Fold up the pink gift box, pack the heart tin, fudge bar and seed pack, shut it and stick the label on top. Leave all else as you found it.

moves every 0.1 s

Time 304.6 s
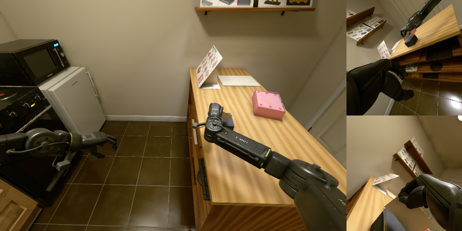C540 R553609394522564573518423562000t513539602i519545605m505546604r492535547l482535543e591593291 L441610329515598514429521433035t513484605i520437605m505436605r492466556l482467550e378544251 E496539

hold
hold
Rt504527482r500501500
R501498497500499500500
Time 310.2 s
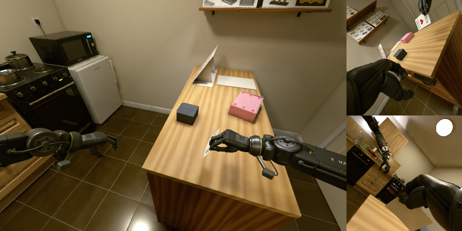C540 R538601326439576525430435528000t512538603i519544605m505545604r492536547l482535543e628567255 L441610329515598514429521433035t513484605i520437605m505436605r492466556l482467550e378544252 E496539

B472428528
B472428528
B472428528
B472428528
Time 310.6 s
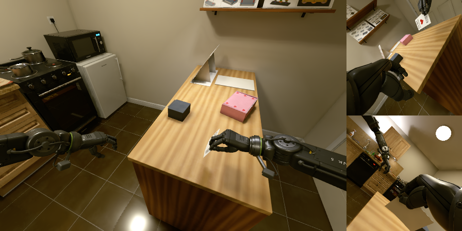C539 R538601326439576525430434528000t512538603i519544605m505545604r492536547l482535543e628567255 L441610329515598514429521433035t513484605i520437605m505436605r492466556l482467550e378544252 E496539

B472429528
B473429528
B473430527
B473432526
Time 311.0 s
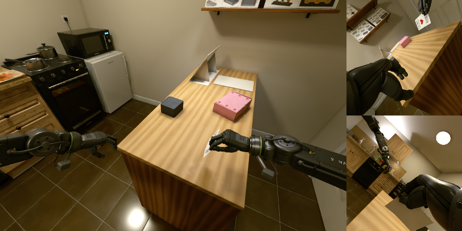C539 R538601326439576525430435528000t512538603i519544605m505545604r492536547l482535543e628567255 L441610329515598514429521433035t513484605i520437605m505436605r492466556l482467550e378544252 E496539

B474434526
B475435526
B475437525
B476439523
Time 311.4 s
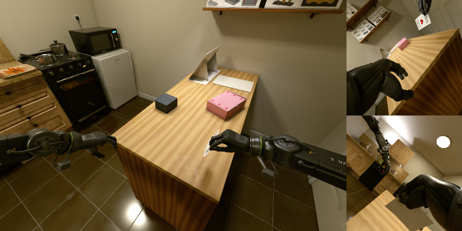C539 R538601326439576525430434528000t512538603i519544605m505545604r492536547l482535543e628567255 L440610329515598514429521433035t513484605i520437605m505436605r492466556l482467550e378544252 E496539

B477442522
B478444522
B479447521
B480450519
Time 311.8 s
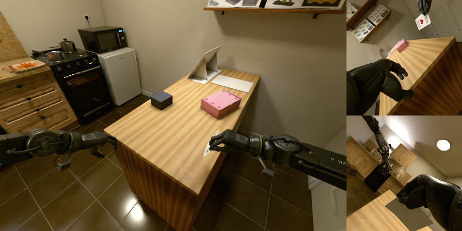C539 R538601326439576525430434528000t512538603i519544605m505545604r492536547l482535543e628567255 L440610329515598514429521433035t513484605i520437605m505436605r492466556l482467550e378544252 E496539

B482454518
B483457517
B484461516
B485465514
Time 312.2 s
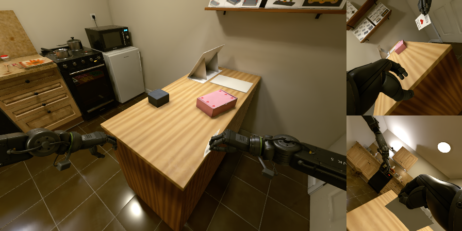C539 R538601326439575525430434528000t512538603i519544605m505545604r492536547l482535543e628567255 L440610329515598514429521433035t513484605i520437605m505436605r492466556l482467550e377544252 E496539

B487469512
B489472511
B491476509
B492480507
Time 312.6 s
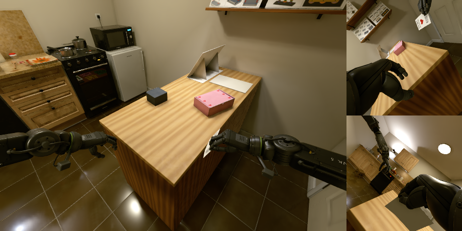C539 R538601326439575525430434528000t512538603i519544605m505545604r492536547l482535543e628567255 L440610329515598514429521433035t513484605i520437605m505436605r492466556l482467550e378544252 E496539

B494485506
B495489505
B497494503
B499497501
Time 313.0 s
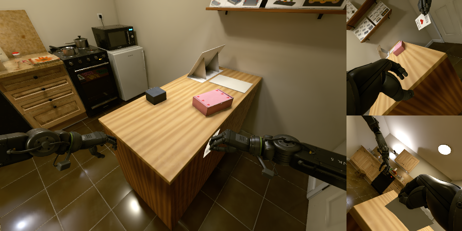C539 R538601326439575525430434528000t512538603i519544605m505545604r492536547l482535543e627567255 L440610329515598514429521433035t513484605i520437605m505436605r492466556l482467550e377544252 E496539

B501497501
B504493503
B506487506
B508481508
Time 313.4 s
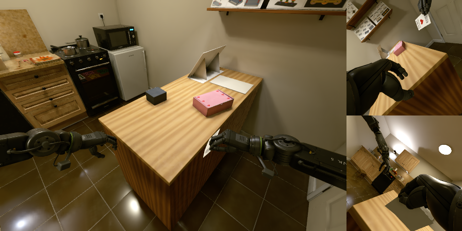C539 R538601326440576525430435528000t512538603i519544605m505545604r492536547l482535543e629567255 L441610330516598514429521433035t513484605i520437605m505436605r492466556l482467550e379544252 E496539

B511476511
B513472513
B515467515
B517462517
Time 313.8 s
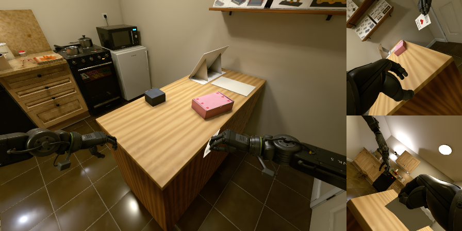C539 R538601326439576525430435528000t512538603i519544605m505545604r492536547l482535543e628567255 L441610329515598514429521433035t513484605i520437605m505436605r492466556l482467550e378544252 E496539

B520458519
Rt503526486m498481487 B521454521
B523450522
B525446524
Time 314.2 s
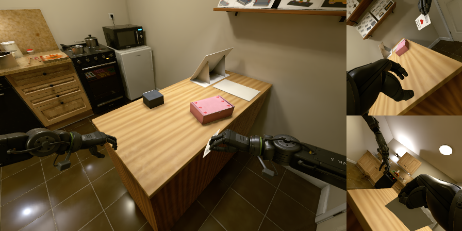C539 R538601326439576525430435528000t512538603i519544605m505545604r492536547l482535543e628567255 L441610329515598514429521433035t513484605i520437605m505436605r492466556l482467550e378544252 E496539

B527443526
Rt503527484i495480488m499482487 B528440527
B529438528
B530436529
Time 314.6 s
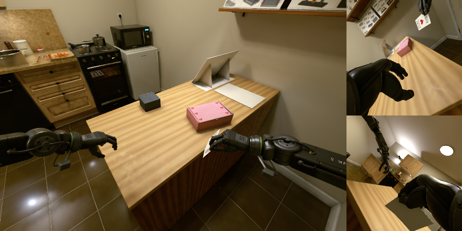C539 R538601326439576525430435528000t512538603i520544605m505545604r492536547l482535543e628567255 L441610329515598514429521433035t513484605i520437605m505436605r492466556l482467550e378544252 E496539

B531434530
B532433530
B533432531
B533432531
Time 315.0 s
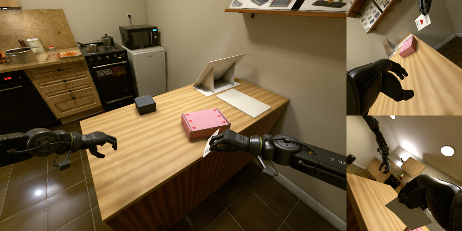C539 R538601326439576525430434528000t512538603i520544605m504545604r492536547l482535543e628567255 L440610330515598514429521433035t513484605i520437605m505436605r492466556l482467550e378544252 E496539

B532431531
B532431531
B532432531
B532434530
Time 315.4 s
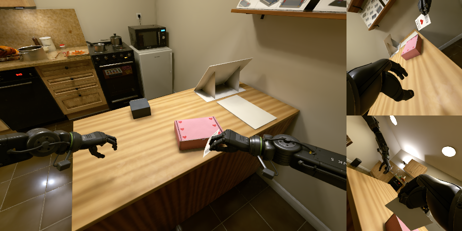C539 R538601326439575525430434528000t512538603i520544605m504545604r492536547l482535543e628567255 L440610329515598514429521433035t513484605i520437605m505436605r492466556l482467550e378544252 E496539

B531435530
B530436529
B529438528
B528441526
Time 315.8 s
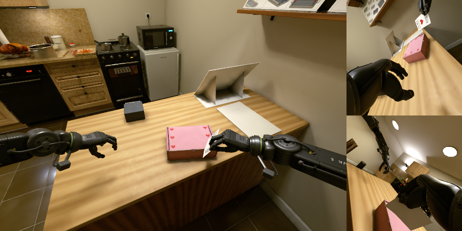C540 R538601326439576525430434528000t512538603i520544605m504545604r492536547l482535543e628567255 L440610329515598514429521433035t513484605i520437605m505436605r492466556l482467550e378544252 E496539

B526445525
B524448524
B522451522
B521455520
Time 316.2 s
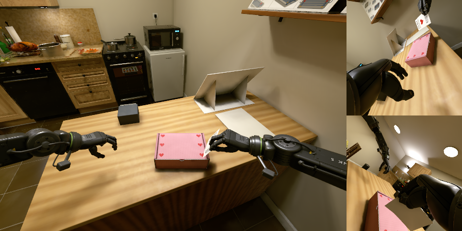C540 R538601326439576525430434528000t512538603i520544605m504545604r492536547l482535543e628567255 L440610329515598514429521433035t513484605i520437605m505436605r492466556l482467550e378544252 E496539

B519460518
B517464517
B514468515
B512473512
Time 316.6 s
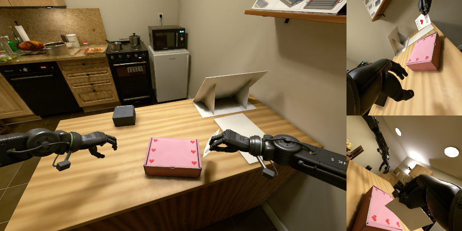C540 R538601326439576525430434528000t512538603i520544605m504545604r492536547l482535543e628567255 L440610329515598514429521433035t513484605i520437605m505436605r492466556l482467550e377544251 E496539

B510478509
B508483507
B505489505
B502494503
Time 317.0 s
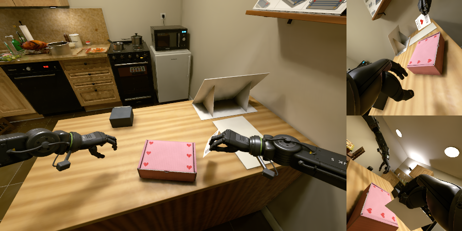C540 R538601325439575525430434528000t512538603i520544605m504545604r492536547l482535543e627567254 L440610329515598514429521433035t513484605i520437605m505436605r492466556l482467550e377544251 E496539

hold
hold
hold
hold
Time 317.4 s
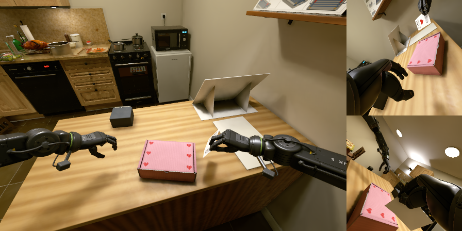C539 R538601326439576525430435528000t512538603i520544605m504545604r492536547l482535543e628567255 L441610329515598514429521433035t513484605i520437605m505436605r492466556l482467550e378544252 E496539

hold
hold
hold
hold
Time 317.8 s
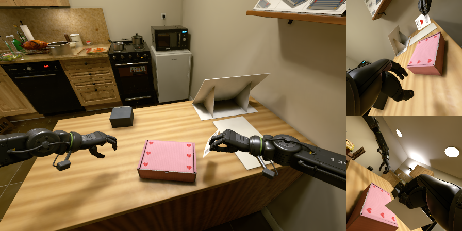C540 R538601326439576525430434528000t512538603i520544605m504545604r492536547l482535543e628567255 L440610329515598514429521433035t513484605i520437605m505436605r492466556l482467550e378544252 E496539

R483504499503495505500 L519499510501504500500t500494500i500505500m500504500e508501521
R466509500506490510500 L539500521501509499500
R454512501508486515500 L554501530501512498500t500494500i500505500m500504501
R452513502509486516500 L558501533501513498500t500495500i500505500m500504501
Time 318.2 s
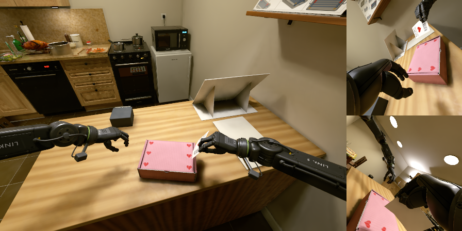C540 R526604326428566522436425516000t512538603i520544605m504545604r492536547l482535543e624577261 L453611337518598513422522441024t513478605i520442605m505440605r492466556l482467550e383544263 E496539

R451512501509485516500 L558500532502513498500t500495500i500505500m500505500
R451512499509486515500 L558499530502513498500t500496500i500505500m500506500
R454515499507489511500 L558498529502512497500t500495500i500505500m500506500
R458518500505493508500 L555499528502511497500t500495500i500505500m500505500
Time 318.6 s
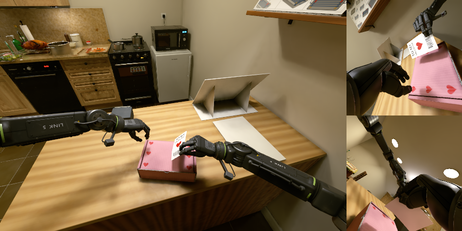C540 R509608326415551515448414498000t512538603i520544605m504545604r492536547l482535543e611594269 L473611348521597511415524454012t513473605i520448606m505447606r492466556l482467550e395548280 E496539

R462521501502496504500 L539499520501508498500t500495500i500506500m500506500
R467521501t504527484i494479487 Lt500495500i500506500m500506500
R477514500 Lt500495500i500506500m500506500
R488507498 Lt500495500i500506500m500506500
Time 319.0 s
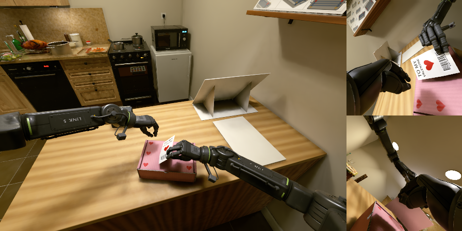C540 R498615326413548513451413496000t512538603i520544605m504545604r492536547l482535543e601602274 L481611352523597510413525459000t513467605i520455606m505455606r492466556l482467550e402552287 E496539

Lt500496499i500503499m500503499
Lt501489496i498506498m499506497r500500498l500500499
L501500499t502481492i497510496m499509495l500500498
Lt502482492r500500497l501500498
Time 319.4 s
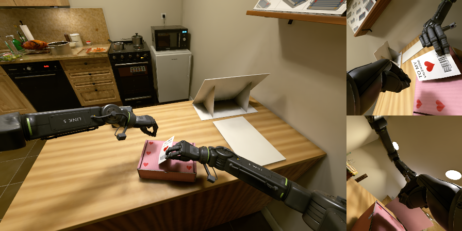C540 R498615327414549513450413496000t512538603i520544605m504545604r492536547l482535543e601603274 L481611352523597511413526459000t513462604i520458605m505459604r492466554l482467549e402552287 E496539

Lt501492497i499505498m500504498l501499498
R500503499 L505502497t500498499i500503499m500501500r500500498l501499498
R500510499 L515507495i500502499r500500498l500500498
R502514499 L523511493m500501500r500500498l500500498
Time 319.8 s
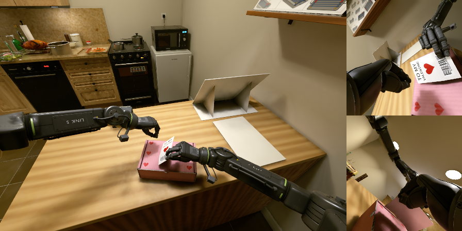C540 R498617327414549513450413497000t512538603i520544605m504545604r492536547l482535543e600603274 L484612351523597511413526459000t513463604i520458605m505458605r492466551l483467546e403552288 E496539

R504513499 L528514492r500499498l500499499
R506510499 L529514491t500497499r500499499
R506510498 L529514491
R507510498 L524514492r500500501
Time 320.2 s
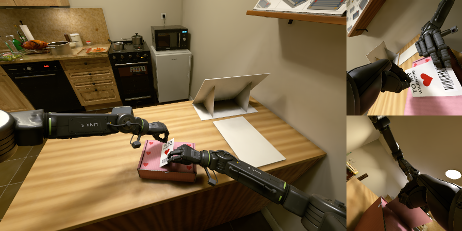C540 R500621326414549513451413496000t512538603i520544605m504545604r492536547l482535543e600605272 L494618348523597511413526459000t513464604i521458605m505458605r492465550l482466545e409550292 E496539

R506511498 L517515494
R504508499 L510516496
R502505499 L506516496
L504515497
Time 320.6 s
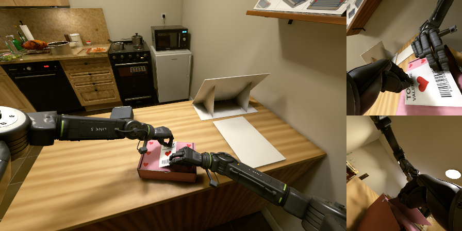C540 R502624326414549513451413496000t512538603i520544605m504545604r492536547l482535543e600605271 L498623347523597511413526459000t513464604i521458605m505458605r492465551l482466546e414552295 E496539

L502513498501500500500
L500512498
L500511499
L500508498
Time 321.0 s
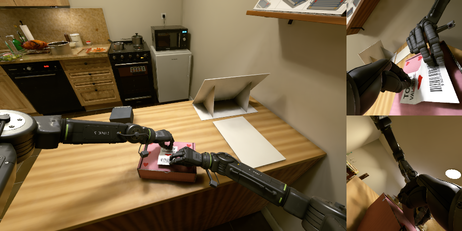C540 R502624327414549513450413497000t512537603i520544605m504544604r492536547l482535543e600605272 L498627347523597511413526459000t513463604i521457605m505458605r492465551l482466546e415554295 E496539

L500505498t500494497i498504498m499503498l500501501
L500505499t501487494i497508497m499507496l500501500
Lt502481491i496511495m499510494r499499498l500500499
Lt503481491i497512495
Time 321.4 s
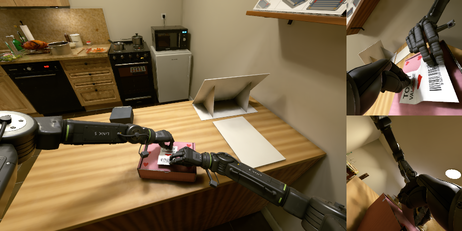C540 R502624327414549513450413497000t512537603i520544605m504544604r492536547l482535543e600606272 L498628348523597512413526459000t513460602i519457605m505459604r492465550l482466545e415555296 E496539

Ll500499498
Lt502483492r500499498
Lt501486494i495506497m498507496
R499499499 Lt501488495i496505498m498507497
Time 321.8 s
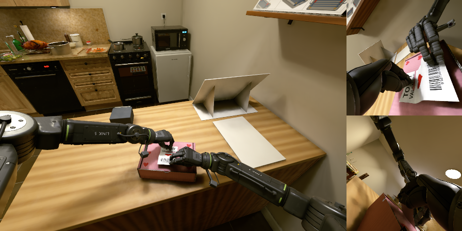C539 R502624327414549513450413497000t512537603i520544605m504544604r492536547l482535543e600605272 L498628348523597512413526459000t513459603i521459605m505459604r491464548l482465544e415555296 E496539

Lt502483491i495508496m498510495
Li496510495
Lr500500499
Ll500499499
R499500499 Li498512495
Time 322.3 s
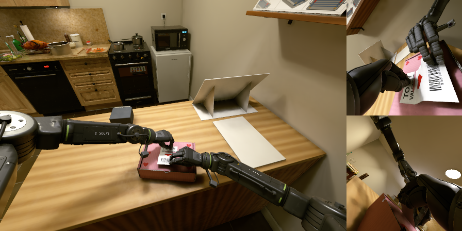C539 R502624327414549513450413497000t512537603i520544605m504544604r492536547l482535543e600605272 L498628348523597512413526459000t513459602i519457605m505459604r491464547l482465543e415555296 E496539

Rt502521489i496483490m500487491
R499498499t500508497i499494497m500495497
R499496499t500499500i500501500m500501500 Lt501491496i496504498m499506497
R500495500t500499500i500501500 Lr500500501l501501501
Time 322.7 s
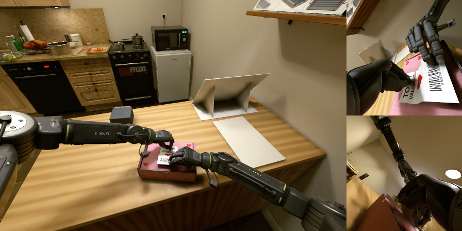C539 R501624327414549513450413497000t512536604i520545605m504545604r492536547l482535543e600605272 L498628348523597512413526459000t513459602i521461604m505459604r491464547l481465543e415555296 E496539

R500495499t500498500i500501500m500502500 Lt501490496
R500496500t500498500i500502500m500503500 Lt502483492i496509496m499509496
R501498499t500494500i500506500m500506501r500499501l500500501 Lr500500499
R508499494t501489500i500508500m500508501r500499504l500499503 Lt502487494i498509497m499508497l500499499
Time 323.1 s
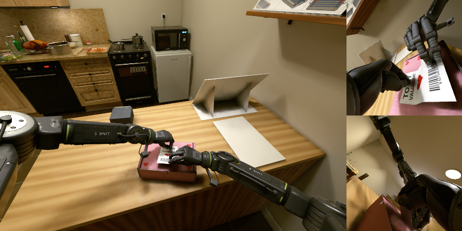C539 R501622327414549513450413496003t512533604i520548605m504548604r492536547l482535543e600605272 L498628348523597512413526459000t512458603i518459605m505459604r492464548l482466544e415555296 E496539

R516499489t501488500m501506501r500499503l500499502 Lt501496498i502503499m500503499r500499498l500500498
R522499485t501490500m501504500r500499506l500499504 L499503499t502490495i500506498m500506498l500499499
R525498483t503495500m501502500 Lt503485492i498508496m501508496
R528496481t506500500l501499503 Lt503484492i496510495
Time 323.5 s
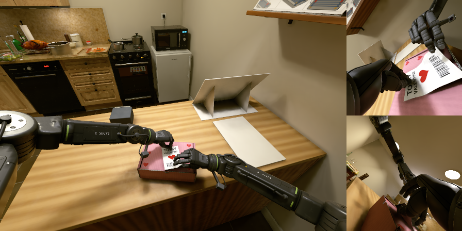C540 R508622323414549514450413496025t507516604i520555605m505555605r492534554l482533548e605603267 L498628347523597511413526459000t512458602i521460605m504460603r492463546l482465542e415555295 E496539

R530493478t508504500r500500502l501499502 L499502498t502490495i497506497m501505498r500501501l500500501
R535488476t502505500l500500501 L499496498t502486493i496508496m500507496l500501501
R539483474t500505500l500500501 L499491496
R546480481 L499489486t501488494m499507496
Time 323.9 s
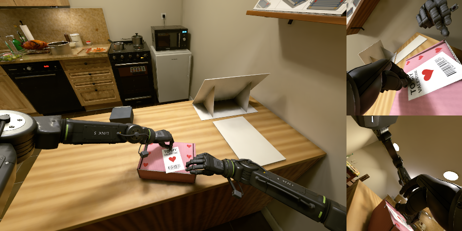C540 R520619315414549514450413497021t514521604i520555605m505555605r492534555l482533549e615596258 L498627347523597511413526459000t516456602i522459605m506461604r492464547l481465543e415554295 E496539

R551480490t499502500 L498494475t499494497i496506498m498504498
R553480498 L498503477t499495497i496505498m498503498r500500501l501500501
R551482501 L499512486t499500500i497503499m499501500r500499499l500499499
R535487501 L499512496t499505501i500501500m500498502r499500500l501500500
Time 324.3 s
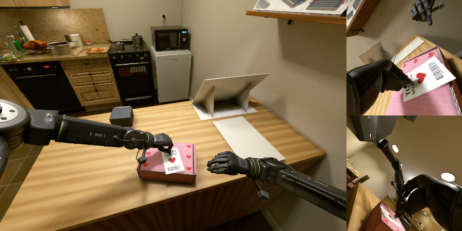C539 R538612313414549514450413496019t513523604i520555605m505555605r492534555l482533550e624584253 L497627341523597512413526459000t513457602i520459605m504462603r492464548l482465543e415548296 E496539

R518494501 L499506499t499504501i501500500r500501502l500501502
L498496499t498504500r500502504l501501503
L499490497t498503500l500501503
L499489486m500498501
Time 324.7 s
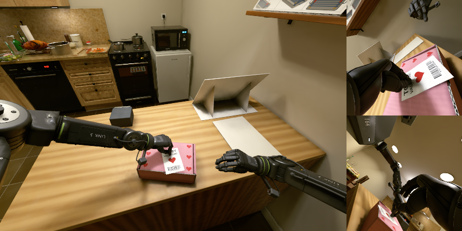C540 R543610313414549513450413497019t513523604i520555605m505555605r492534555l482533550e625581251 L497627340523597511413526459000t513458601i521459605m504462604r492466551l482466546e415547295 E496539

L498493475
L497504476t497503500i501500500e502489499
R499499498 L498512486
L499513496i501499500
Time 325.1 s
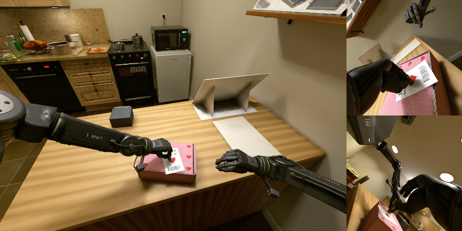C539 R543610313414549513451413496019t513523604i520555605m505555605r492534555l482533550e625581252 L497627334523597512413526459000t513458601i522459605m504462603r492466551l482466546e416542295 E496539

L499506500m499497502
L499496500
L498489497
L498488487
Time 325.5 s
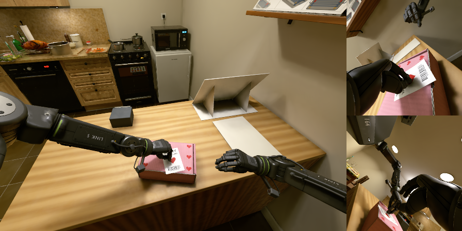C540 R543610313414549513451413497019t513523604i520555605m505555605r492534555l482533550e625581251 L497627334523597511413526459000t513458600i522459605m504462604r492466551l482466546e416542295 E496539

L497493476
L498505478
L499513487
L499513496
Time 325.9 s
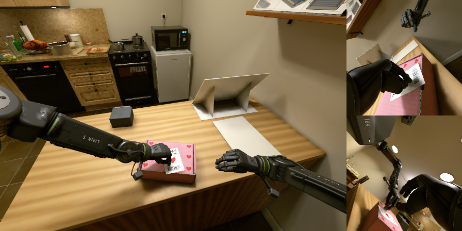C539 R543610313414549513451413496019t513523604i520555605m505555605r492534555l482533550e625581252 L496627328523597512413526459000t513458600i522459605m504462604r492466551l482466546e417538295 E496539

L498505499
L495486499m500497502
L490471500
L473465502
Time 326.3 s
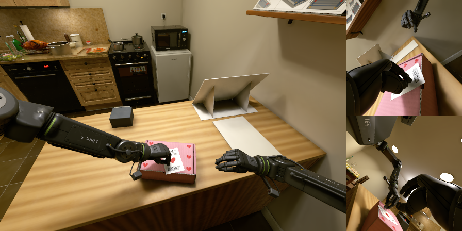C540 R543610313414549513451413497019t513523604i520555605m505555605r492534555l482533550e625581251 L495624327523597511413526459000t513458600i522458605m504462604r492466551l482466546e415536293 E496539

L454471504t497503500
L440478506
L434482508
L433483508
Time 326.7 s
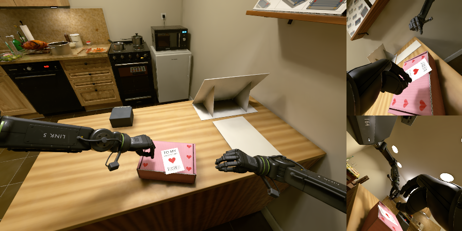C540 R543610313414549513450413496019t513523604i520555605m505555605r492534555l482533550e625581252 L478615330523597512413526459000t513459600i522458605m504462604r492466551l482466546e396539280 E496539

L433483508e455530451
L434483507e465524455
L437484507
L456489504
